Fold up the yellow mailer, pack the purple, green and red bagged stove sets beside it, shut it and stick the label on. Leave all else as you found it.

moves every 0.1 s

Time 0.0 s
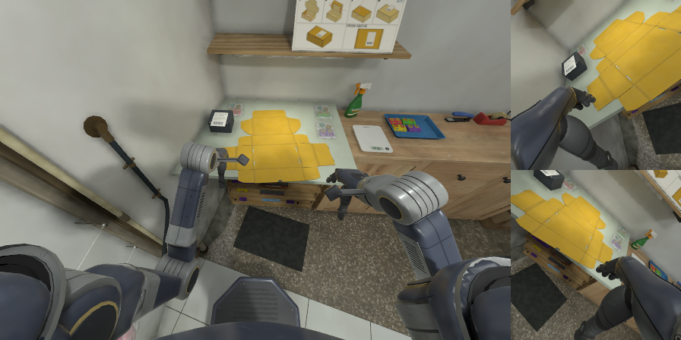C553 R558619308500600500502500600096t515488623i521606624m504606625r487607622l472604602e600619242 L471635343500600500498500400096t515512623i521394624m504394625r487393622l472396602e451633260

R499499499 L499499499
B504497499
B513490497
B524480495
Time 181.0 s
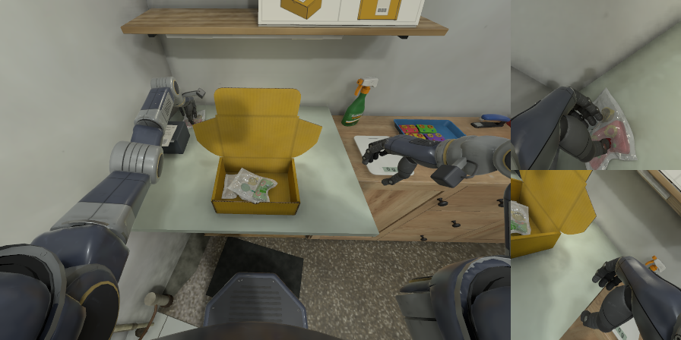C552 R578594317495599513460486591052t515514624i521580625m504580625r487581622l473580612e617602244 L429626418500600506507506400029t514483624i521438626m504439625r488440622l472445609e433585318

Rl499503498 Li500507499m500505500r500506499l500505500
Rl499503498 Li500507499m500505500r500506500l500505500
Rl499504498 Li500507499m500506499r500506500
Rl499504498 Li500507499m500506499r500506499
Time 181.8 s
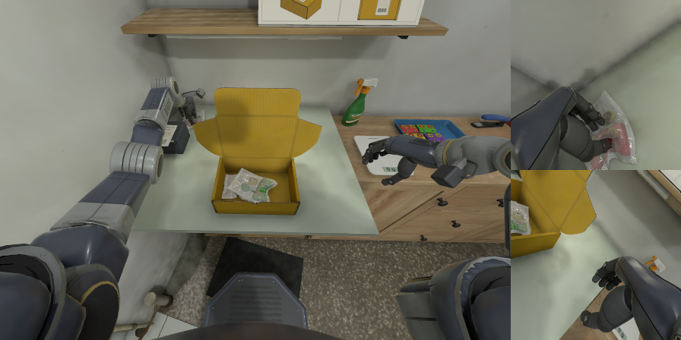C552 R578594317495599513460486591052t515514624i521580625m504580625r487581622l473580612e617602244 L428626418500600506507506400019t515483624i522448626m504451626r487451622l472451609e433585318

Rl499504498 Lt501472494i498512495m500504497
Rl499504498 Lt503461488i498518492m501507495
Rl499504498 Lt504461485i498520490m501510495
Rl499504498 Lt504468487
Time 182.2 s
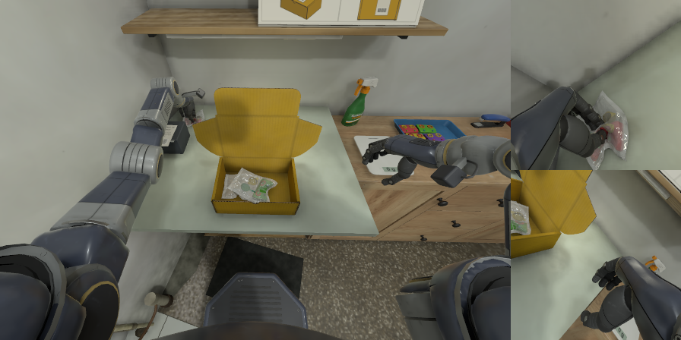C552 R578594317495599513460486591052t515514624i521580625m504580625r487581622l473580612e617602244 L428626418500600506507506400002t515469623i520453625m506451625r487452622l472451609e433585318

Rl499503498 Lm499511495
Rl499503498 Lt504469487i497519490
Rl499503498 Lm498512495
Rl499504498 L490526500
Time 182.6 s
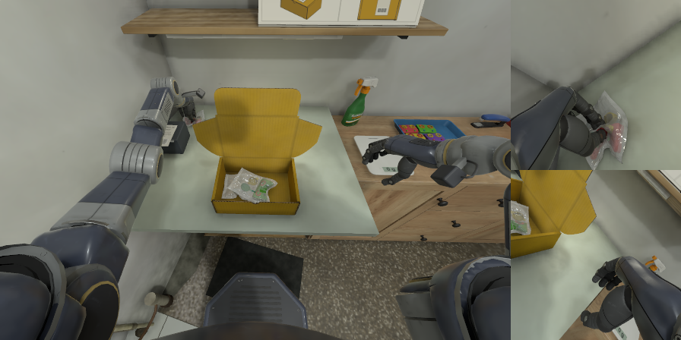C552 R578594317495599513460486591052t515514624i521580625m504580625r487581622l473579612e617602244 L428626418500600506507506400001t514468623i521453625m506451626r487452622l472451609e433585318

Rl499504498 L490518501t505468487m499512494
Rl499504498 L492507500
Rl499504498 L495495498494499500500t505468486
Rl499503498 L498486496494500500500
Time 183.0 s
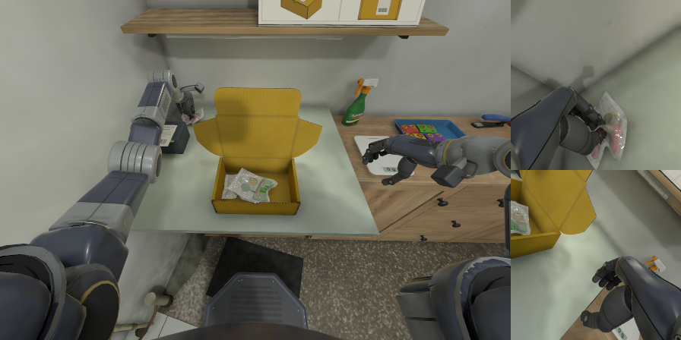C552 R578594317495599513460486591052t515514624i521580625m504580625r487581622l473580612e617602244 L429620416499600504507504400000t514467623i522453625m504451626r487452622l472451609e432584317

Rl499503498 L501479496495501499500
Rl499503498 L502473496496501499500
Rl499504498 L503472495496502499500
Rl499504498 L505469487498503500500
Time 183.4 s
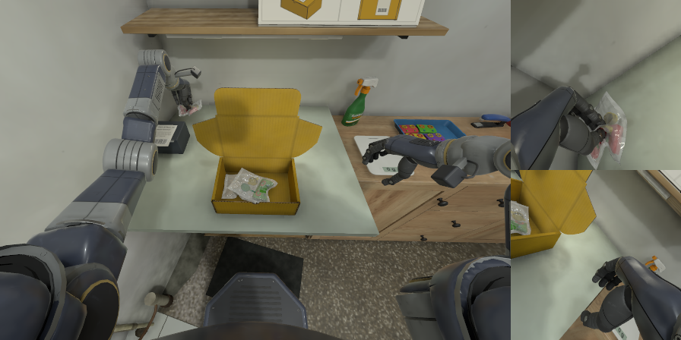C552 R578594317495599513460486591052t515514624i521580625m504580625r487581622l473580612e617602244 L431606412500600500504500400000t514467623i522453625m505451626r487452622l472451609e431582318

Rl499504498 L505471474499505500500
Rl499503498 L503475464499506500500e477529483
Rl499503498 L503477462500506499500
Rl499503498 L501485458499506499500
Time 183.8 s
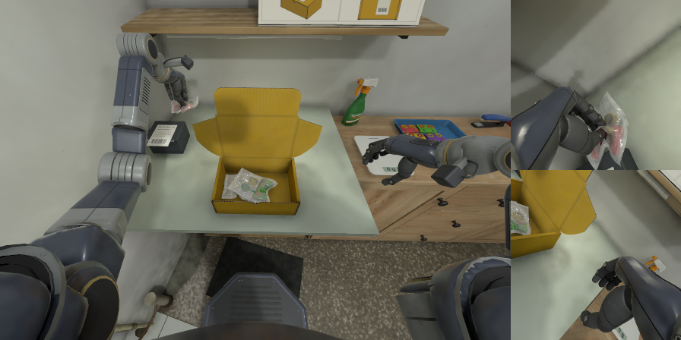C552 R578594317495599513460486591052t515514624i521580625m504580625r487581622l473580612e617602244 L433594396500600501497501400000t514467623i522453625m505451626r487452622l472451609e425590313

Rl499504498 L498493453499506500500
Rl499504498 L496500449499507500500
Rl499504498 L494502447499507499500
Rl499504498 L494503446499507499500
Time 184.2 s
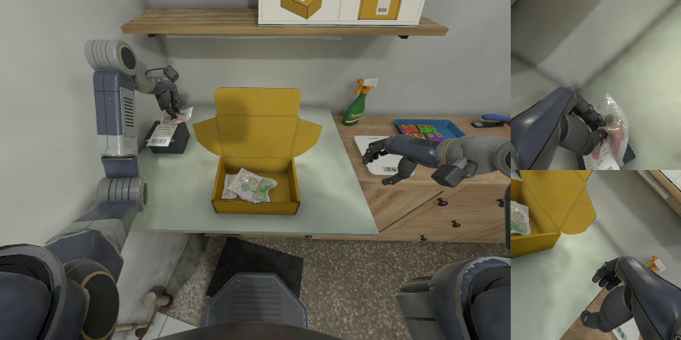C552 R578594317495599513460486591052t515514624i521580625m504580625r487581622l473580612e617602244 L432592373500600501487501401000t514467623i522453625m505451626r487452622l472451609e420602305

Rl499503498 L494503446499507500500e483520475
Rl499503498 L494503447498507500500e475514472
Rl499503498 L495502447499508499500e463507466
Rl499504498 L500503448499514499500e457502461
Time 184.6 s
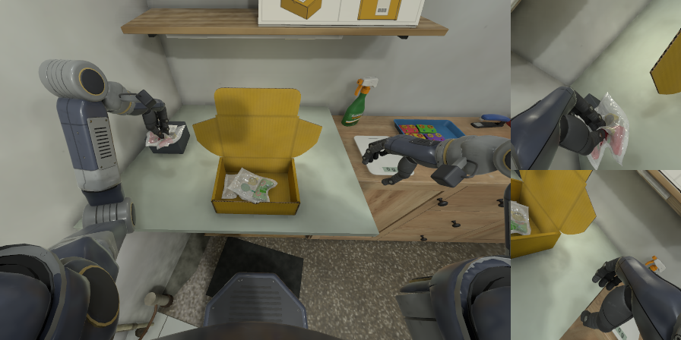C552 R578594317495599513460486591052t515514624i521580625m504580625r487581622l473579612e617602244 L430592349500600501477501403000t514467623i522453625m505451627r487452622l472451609e410610293

Rl499504498 L506503449498522500500e461498462
Rl499504498 L511503451498529500500e468497464
Rl499503498 L514502453499533499500e473496466
Rl499503498 L523501463499536499500e476492475
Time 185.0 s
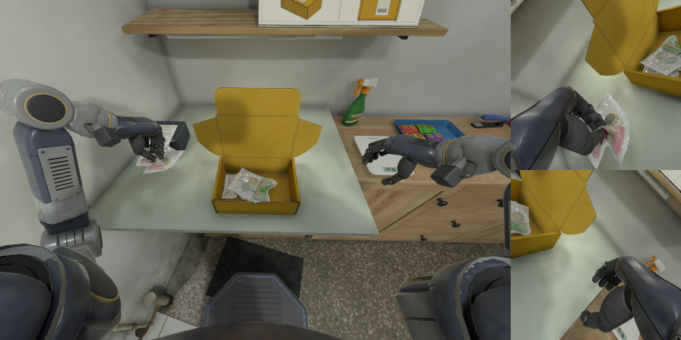C552 R578594318495599513460486591052t515514624i521580625m504580625r487581622l473580612e617602245 L434593327499600501442500419000t514467623i522453625m505451627r487452622l472451609e398609279

Rl499503498 L534500476499537499500e478484487
Rl499504498 L543500485499537499500e480477497
Rl499504498 L547500490499537499500e483471506
Rl499504498 L535499495499527498500e488477506
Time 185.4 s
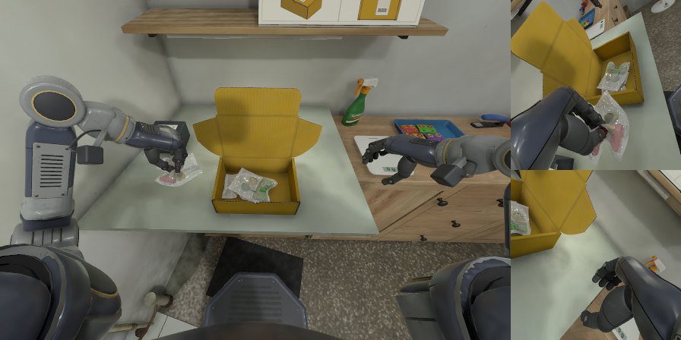C552 R578594318495599513460486591052t515514624i521580625m504580625r487581622l473580612e617602245 L451593318498600501408498461000t514467623i522453625m505451627r487452622l472451609e391600280

Rl499504498 L515499499
Rl499503498 L503500502
Rl499503498
Rl499503498
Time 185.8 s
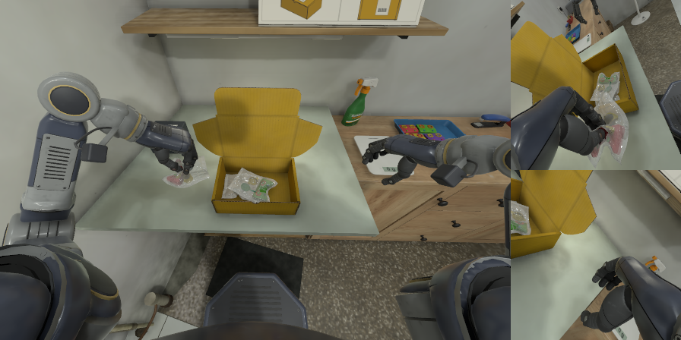C552 R578594318495599513460486591052t515514624i521580625m504580625r487581622l473580612e617602245 L455593317499600500404499471000t513467623i522453625m505451627r487452622l472451609e391598281

Rl499504498
Rl499504498
Rl499504498 L501499504
Rl499503498
